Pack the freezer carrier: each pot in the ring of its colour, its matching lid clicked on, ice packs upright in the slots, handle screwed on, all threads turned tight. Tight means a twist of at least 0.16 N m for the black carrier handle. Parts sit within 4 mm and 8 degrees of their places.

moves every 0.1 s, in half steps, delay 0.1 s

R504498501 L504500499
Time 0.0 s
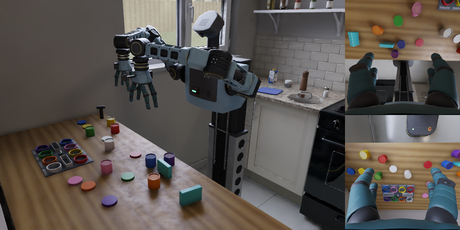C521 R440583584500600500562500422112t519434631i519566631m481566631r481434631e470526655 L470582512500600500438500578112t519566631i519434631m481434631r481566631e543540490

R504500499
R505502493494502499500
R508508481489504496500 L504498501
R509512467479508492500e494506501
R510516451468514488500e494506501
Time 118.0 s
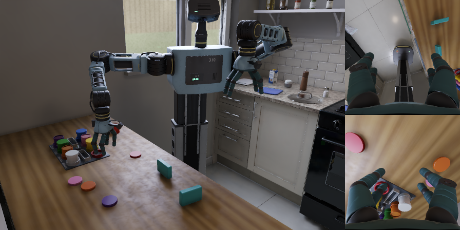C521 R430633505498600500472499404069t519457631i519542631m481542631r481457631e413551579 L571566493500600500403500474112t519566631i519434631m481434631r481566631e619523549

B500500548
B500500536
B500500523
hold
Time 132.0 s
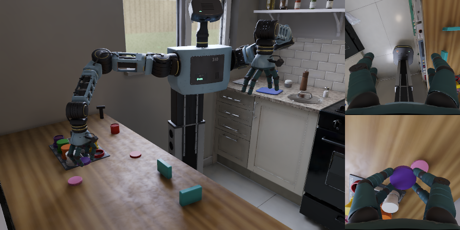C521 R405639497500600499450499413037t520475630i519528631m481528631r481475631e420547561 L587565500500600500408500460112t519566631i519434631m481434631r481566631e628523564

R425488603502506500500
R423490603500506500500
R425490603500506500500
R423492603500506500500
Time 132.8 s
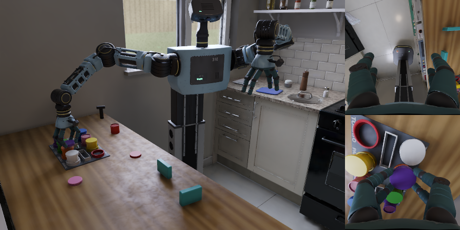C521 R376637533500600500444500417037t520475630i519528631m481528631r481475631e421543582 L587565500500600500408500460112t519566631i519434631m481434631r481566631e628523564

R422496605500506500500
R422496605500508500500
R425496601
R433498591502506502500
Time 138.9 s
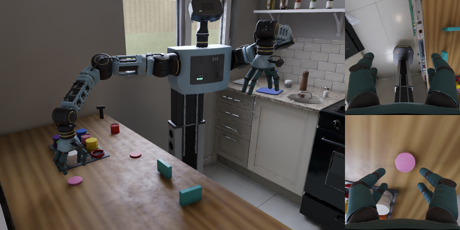C521 R397644486500600500438500422069t519458631i519543631m481542631r481458631e422552551 L587566500500600500408500460112t519566631i519434631m481434631r481566631e628523564

R511532488
hold
hold
hold
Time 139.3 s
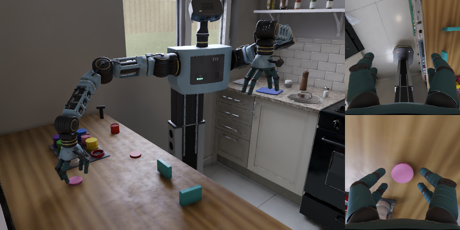C521 R399650483499600500438500422069t519458631i519543631m481542631r481458631e424555545 L587566500500600500408500460112t519566631i519434631m481434631r481566631e628523564

hold
R502502502t500502500i500498500m500499500r500502500
R500518502t500506500i500495500m500495500r500506500
R500534502i500495500
R500538502t500505500i500495500m500495500r500506500
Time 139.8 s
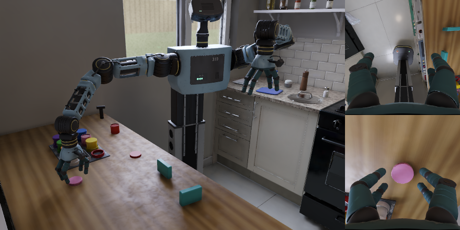C521 R399651483499600500438500422065t519460631i519541631m481541631r481459631e424555544 L587566500500600500408500460112t519566631i519434631m481434631r481566631e628523564

R501530504t500505500i500495500m500495500r500505500
R501516504t500505500i500495500m500495500r500505500
Rt500505500i500495500m500495500r500505500
Ri500495500m500495500r500505500
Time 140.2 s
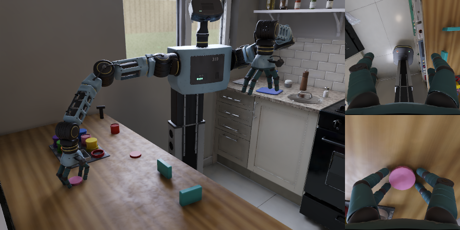C521 R399656483500600500438500422055t519465631i519536631m481536631r481466631e425557541 L587566500500600500408500460112t519566631i519434631m481434631r481566631e628523564

R500504502500500500500t500505500i500495500m500495500r500505500
Rt500505500i500495500m500495500r500505500
Ri500495500m500495500
Rt500505500i500495500m500495500r500505500
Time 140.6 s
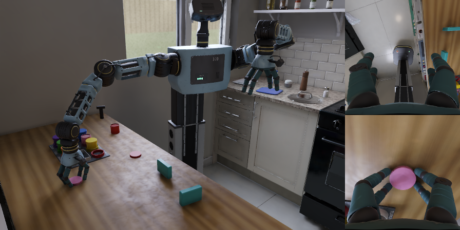C521 R399656483500600500438500422046t519469631i519532631m481533631r481470631e426558540 L587566500500600500408500460112t519566631i519434631m481434631r481566631e627523564

R502502502i500495500m500495500
R502490502t500505500i500501500m500495500r500499500
R500472502t500505499i500491498m500491498r500509498
R500444502t500518494i500469489m500470490r500529490
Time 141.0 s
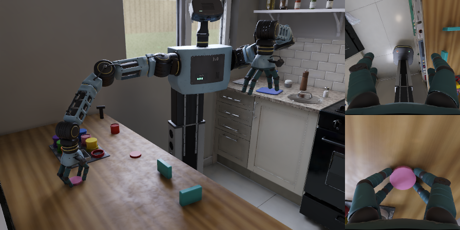C521 R399656483500600500438500422042t519472631i519530631m481531631r481471631e426558541 L587566500500600500408500460112t519566631i519434631m481434631r481566631e627523564

R501420504t500530487i500453476m500454477r500545476
R503406505t500533484i500450470m500451471r500549470
R503404505
R502418502t498531485e490490529
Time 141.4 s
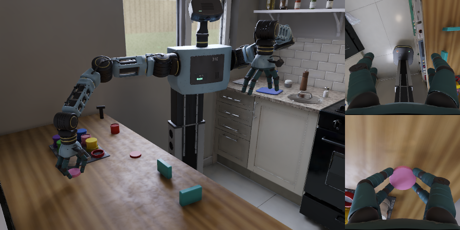C521 R399644483499600500438499422036t520475630i519528631m481528631r481474630e423553547 L587566500500600500408500460112t519566631i519434631m481434631r481566631e628523564

R500438502
R502464500500500498500
hold
hold
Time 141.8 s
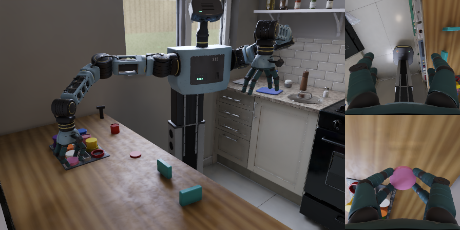C521 R399632483500600500438500422036t520476629i519528631m481528631r481474630e421551552 L587566500500600501408500460112t519566631i519434631m481434631r481566631e628523564

hold
hold
hold
B501501497
B505504490
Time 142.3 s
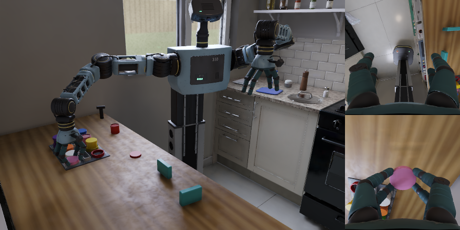C521 R399632483500600500438500422036t520476629i519528631m481528631r481474630e421551552 L587566500500600500408500460112t519566631i519434631m481434631r481566631e628523564

B511508479
B517512467
B523516456
B528519447
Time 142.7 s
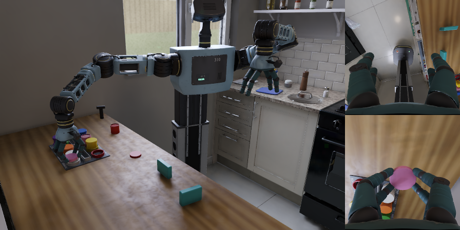C521 R395632490500600500432500427036t520476629i519528631m481528631r481474630e423551556 L584565493500600500405500467112t519566631i519434631m481434631r481566631e629523556

B531521439
B535523433
B538525428
B539526424
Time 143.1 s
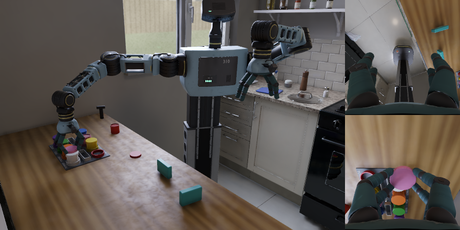C521 R390632509500600500419500441036t520476629i519528631m481528631r481474630e428551568 L575565476500600500401500486112t519566631i519434631m481434631r481566631e631523530

B540527422
B541527423
B540526425
B537524428
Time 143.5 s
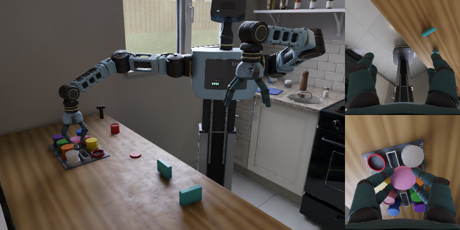C521 R388632533500600500408500461036t520476629i519528631m481528631r481474630e439551582 L560566457500600500400500510112t519566631i519434631m481434631r481566631e627523498

B534523433
B531521440
B527518448
B522515458
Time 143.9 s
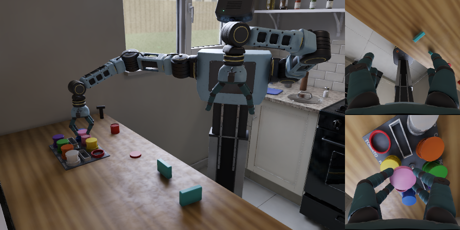C521 R390632553500600500402500480036t520476629i519528631m481528631r481474630e450551591 L544566445501600500404500529112t519566631i519434631m481434631r481566631e618523471

B516512468
Rt499530486i501452470m501452471r501547470 B510508479
B504503490
hold
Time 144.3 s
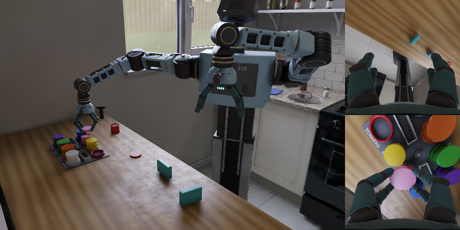C521 R392632562500600500401500489036t520476629i519528631m481528631r481474630e457551595 L537566441501600500407500537112t519566631i519434631m481434631r481566631e611523458

hold
hold
hold
hold
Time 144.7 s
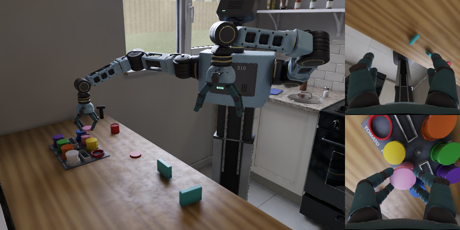C521 R392632563500600500401500489036t520476629i519528631m481528631r481474630e457551596 L536565442500600500407500537112t519566631i519434631m481434631r481566631e610523458

hold
hold
hold
R491498515t498530487i501452471m501452471r501547470
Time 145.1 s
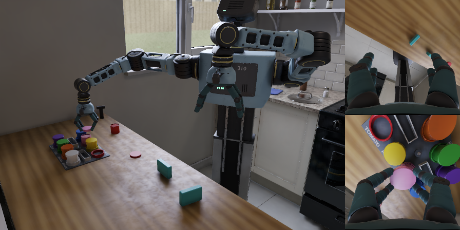C521 R392632562500600500401500489036t520476629i519528631m481528631r481474630e457551596 L536566441500600500407500537112t519566631i519434631m481434631r481566631e610523458

R481500525i501452471m501452471r501547470
R476514530502500502500i501452471m501452471r501547470
R480528527i501452470m501452470r501547470
R488532518i501452470m501452470r501547470
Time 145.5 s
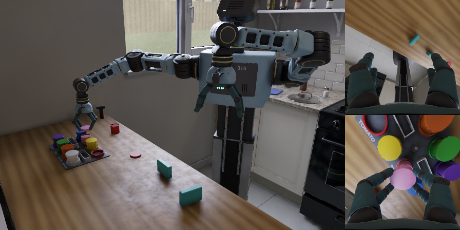C521 R388634566500600500401500489036t519475630i519527631m481528631r481474630e456552594 L536566441500600500407500537112t519566631i519434631m481434631r481566631e610523458

R496524509502500502500i501452470m501452470r501547470
R502512502i501452470m501452470r501547470
R504504501i501452470m501452470r501547470
Ri501452470m501452470r501547470
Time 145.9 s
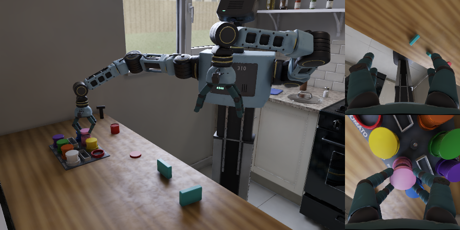C521 R387638568499600501401499489036t519475630i519527631m481528631r481474630e455553592 L536566441500600500407500537112t519566631i519434631m481434631r481566631e611523458

Ri501452470m501452470r501547470
Ri501452470m501452470r501547470
Ri501452470m502452470r501547470
R503506496i502452470m502452470r501547470
R503514495498500500500i502452470m502452470r502547470
R503524495i502452470m502452471r502547470
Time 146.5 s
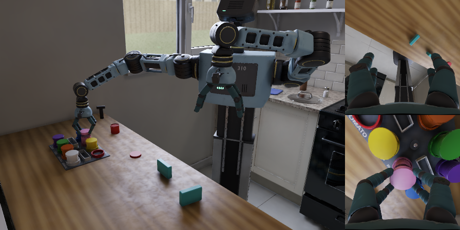C521 R387639567499600501401499489036t519475630i519527631m481528631r481474630e454553592 L536566441500600500407500537112t519566631i519434631m481434631r481566631e610523458

R504528499i502452470m502452471r502547470
R504526501i502452470m502452471r502547470
R504522503i502452470m502452470r502547470
R504518501i502452470m502452470r502547470
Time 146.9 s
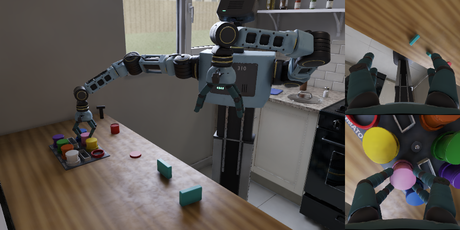C521 R387644567499600500401499489036t519475630i519527631m481528631r481474630e453555589 L536566441500600500407500537112t519566631i519434631m481434631r481566631e610523458

R504518501i502452471m502452471r502547470
R502524500i502452470m502452471r502547470
R502528500500498500500t499531485i500452471r500547471
R502528500
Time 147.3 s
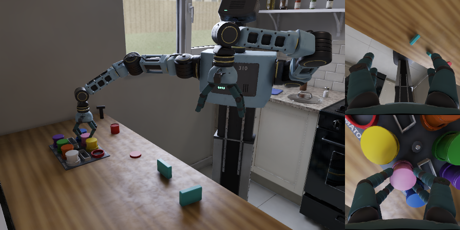C521 R387645567498600500401498489036t519476630i519528631m481528631r481475630e453556588 L537565441500600500407500537112t519566631i519434631m481434631r481566631e610523458

hold
hold
hold
R502510500t499516495i500472490m500472490r500526490
R502498500t500499500i500499500m500499500r500500501
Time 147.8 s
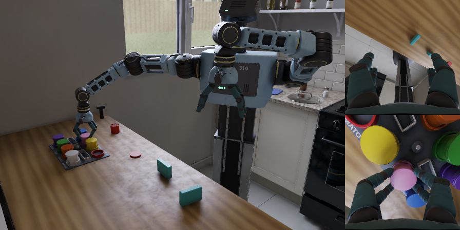C521 R387645567497600500401497489036t520476629i519528631m481528631r481475630e453556587 L538566441500600500407500537112t519566631i519434631m481434631r481566631e610523458

R502494500t500498500i500502500m500502500r500498500
R502490500t500496500i500504500m500503500r500496500
R505474503t500491501i500509500m500509500r500491500
R511458508t499489501i500510500m500510500r500489500
